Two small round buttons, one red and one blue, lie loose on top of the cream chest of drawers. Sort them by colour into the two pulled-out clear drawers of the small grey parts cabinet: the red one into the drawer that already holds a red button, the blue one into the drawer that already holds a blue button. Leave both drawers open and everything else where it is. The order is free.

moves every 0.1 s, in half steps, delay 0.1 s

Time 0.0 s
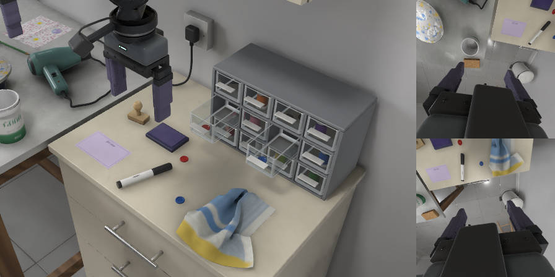C542 R477626410500600500575500434094e448541343 L401626473500600500575500434094e335533503

hold
R500504500 L500504500
R500514500e500514500 L500514500e500514500
R500526500e500528500 L500526500e500528500
R498536499e500538500 L498538499e500538500
R500546500e502542501 L500546500e502542501
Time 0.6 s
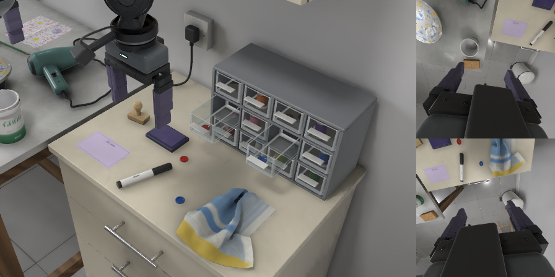C542 R477632409500600500575500434094e448547343 L401631473500600500575500434094e335538503

R500550500e502544501 L500550500e504544502
R500544500e500540500 L500544500e502542501
R500540500e500540500 L500540500e500540500
R500538500e500540500 L500538500e500538500
R500538500e500540500 L500538500e500538500
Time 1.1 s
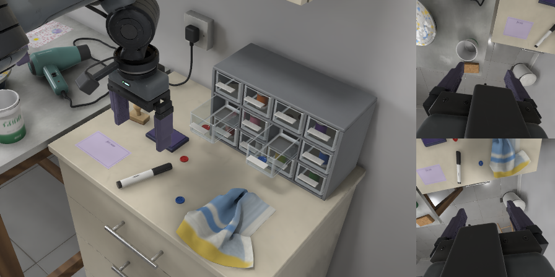C542 R477644409500600500575500434094e448559343 L401644473500600500575500434094e335550503

R500540500e500540500 L500540500e500540500
R500540500e500540500 L500540500e500540500
R500538500e500538500 L500538500e500538500
R500538500e500538500 L500536500e500538500
R500538500e500538500 L500536500e500538500
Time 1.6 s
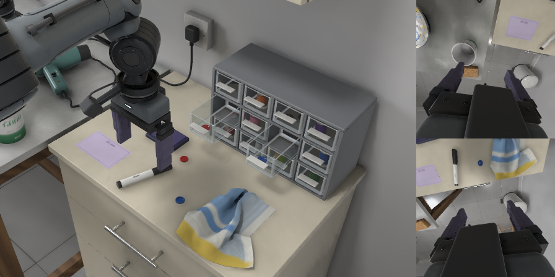C542 R477655410500600500575500434094e448570343 L401655473500600500575500434094e335561503

R500536500e500538500 L500536500e498538499
R500534500e498538499 L500536500e498538499
R500528500e496534500 L500530500e496534498
R500518500e497522501 L500518500e496522498
hold
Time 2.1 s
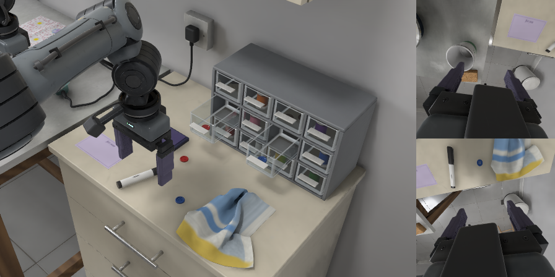C542 R477664409500600500575500434094e448579343 L401663473500600500575500434094e335570503

hold
hold
hold
hold
R514522516500500500460e505494525
R528546534500500500460e516496548 L500500500
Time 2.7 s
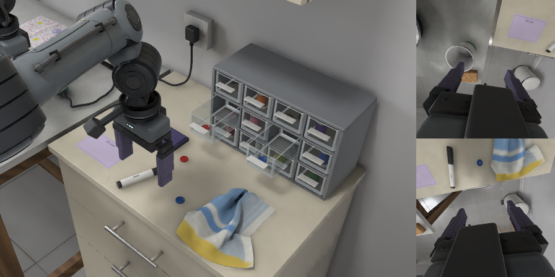C542 R478664410500600500575500434094e448578345 L401663473500600500575500434094e335570503

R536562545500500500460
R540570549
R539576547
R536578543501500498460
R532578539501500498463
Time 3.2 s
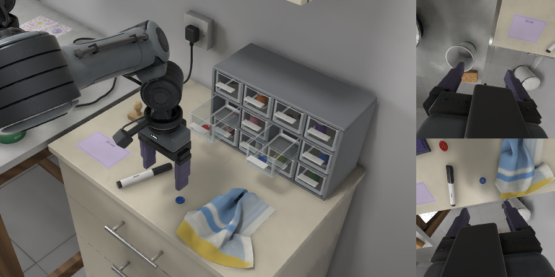C542 R488683422500600499575500434066e456583364 L401663473500600500575500434094e335570502

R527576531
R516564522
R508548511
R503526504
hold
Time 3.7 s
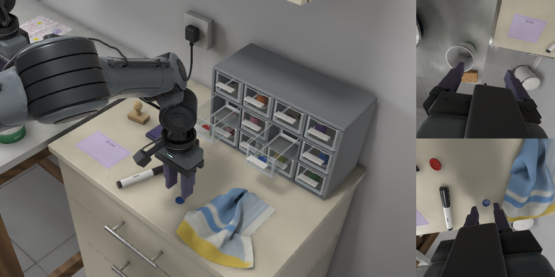C542 R493700428500600499575500434036e460591373 L401663473500600500575500434094e335570503

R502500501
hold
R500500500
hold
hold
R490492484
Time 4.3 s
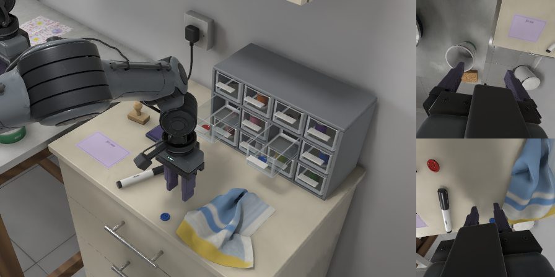C542 R493700428500600500575500434036e460591373 L401663473500600500575500434094e335570503

R480486469
R472492457
R472500454
R477508461
R482512473
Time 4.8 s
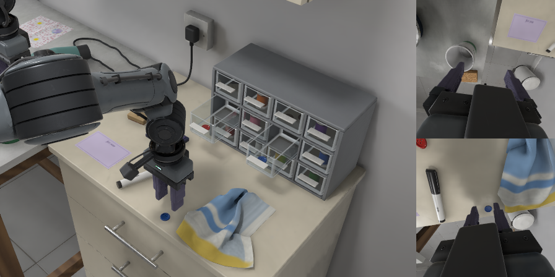C542 R486699418500600500575500434036e459590360 L401663473500600500575500434094e335570503

R491508487
hold
hold
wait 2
R500514500
R500526500
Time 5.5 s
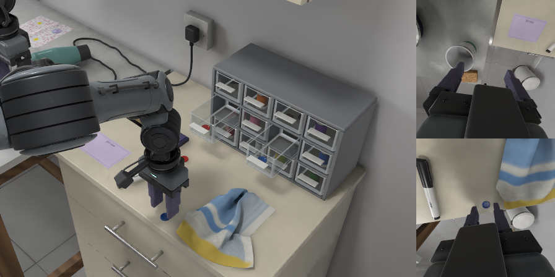C542 R485700416500600500575500434036e459591359 L401663473500600500575500434094e335570503

R500526500
R500522500
R500518500
R500512500
R500506500
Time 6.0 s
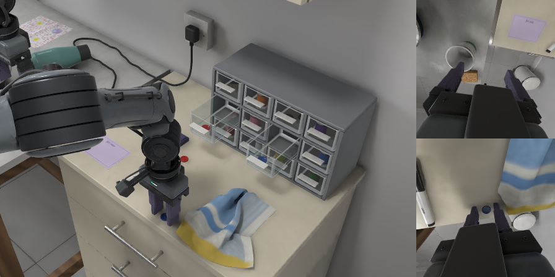C542 R485706416500600500575500434036e460593361 L401663473500600500575500434094e335570503

hold
R500506500500500500500
hold
R500506500500500500464
hold
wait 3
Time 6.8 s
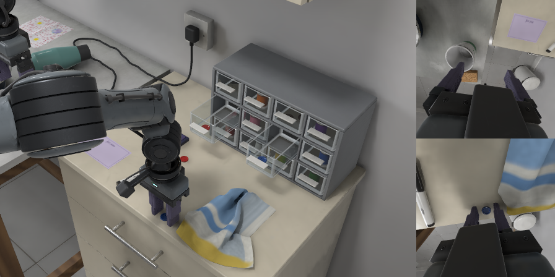C542 R486706417500600500575500434023e460593361 L401663473500600500575500434094e335570503

hold
hold
hold
hold
R499478497
R503448499
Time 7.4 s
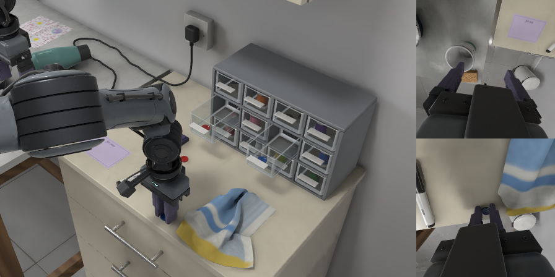C542 R485705416500600500575500434020e460592360 L401663473500600500575500434094e335570503

R522426509504500496500
R544418520509500491500
R557418524513500488500
R565422526515500488500
R570428531516500486500
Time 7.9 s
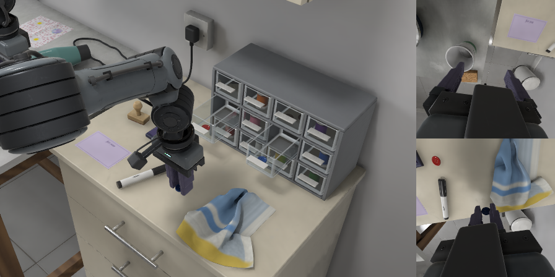C542 R497683422508599510575500434020e456586355 L401663473500600500575500434094e335570503

R573430533518500482500
R579436533520500483500
R586446534520500483500
R591462537518500482500
R594478541514500485500
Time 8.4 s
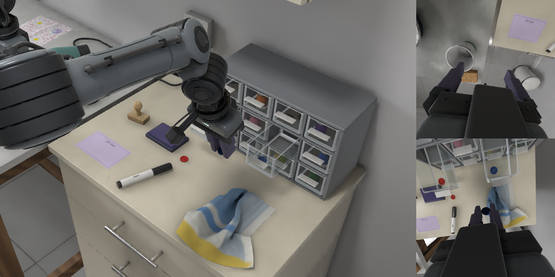C542 R520667431523594527575500434020e456585357 L401663473500600500575500434094e335570503

R590492539513500488500
R585502536509500491500
R566510529505500494500
R545512523
R521510511
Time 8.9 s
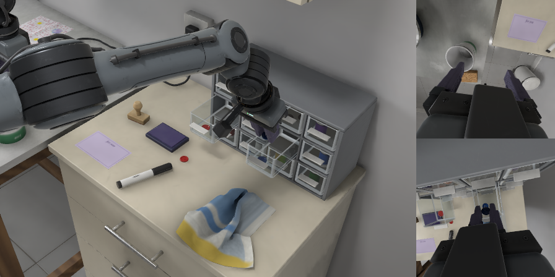C542 R541667440529590533575500434020e460590371 L401663473500600500575500434094e335570503

hold
R500502500
hold
R499504502
R504520504
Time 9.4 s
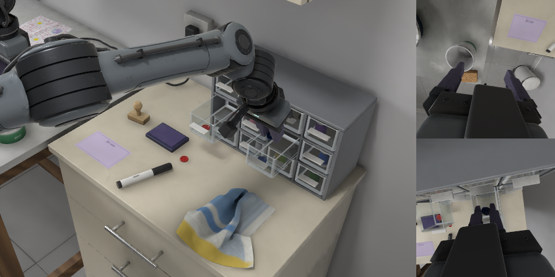C542 R541668441529590533575500434020e460590372 L401663473500600500575500434094e335570503

R508538506
R510546512500502500500
R511550514
R510546512
R507538508
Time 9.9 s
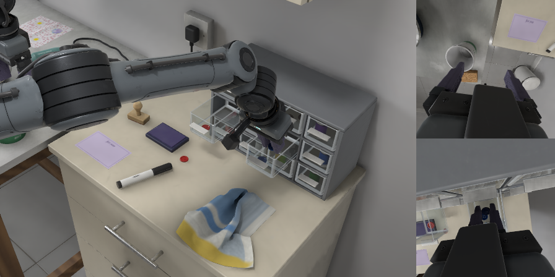C542 R544680444529590533575500434020e462597378 L401663473500600500575500434094e335570503

R506528505
R504520502
R500510500
hold
hold
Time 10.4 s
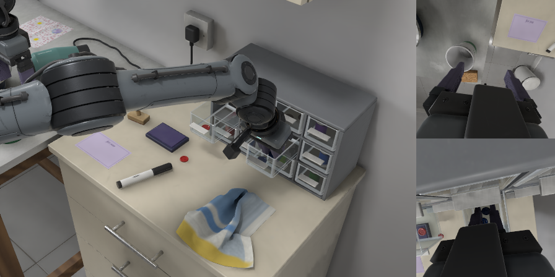C542 R544685444530590533575500434020e463600379 L401663473500600500575500434094e335570503

hold
R500500500500500500510
R500500500500500500508
hold
hold
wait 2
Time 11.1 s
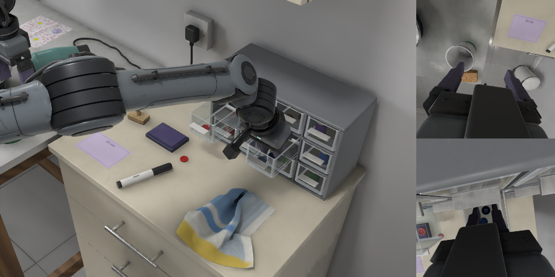C542 R545685444529590533575500434028e463600379 L401663473500600500575500434094e335570503

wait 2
R496478496
R492456489
R489438486
R481428484
R457432492503500499500
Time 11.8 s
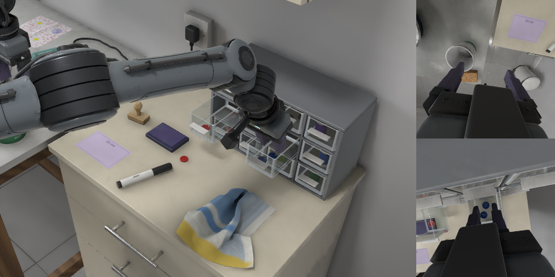C542 R542672442530589533575500434028e461592373 L401663473500600500575500434094e335570503

R433450500
R415474509504502497500
R404492517505502494500
R401502519508502493500
R402506520508502493500
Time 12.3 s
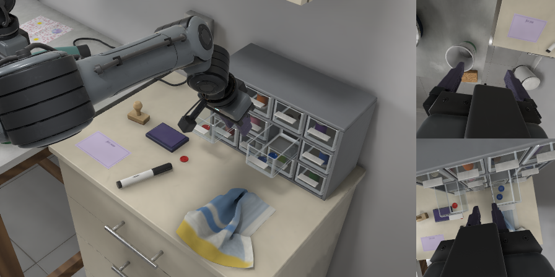C542 R518665444535586537574500432028e456587356 L401663473500600500575500434094e335570503

R403514523507502495500
R409526526508502493500e496500487
R420544529508502493500e503504504
R434564529507502495500
R454580528507502495500
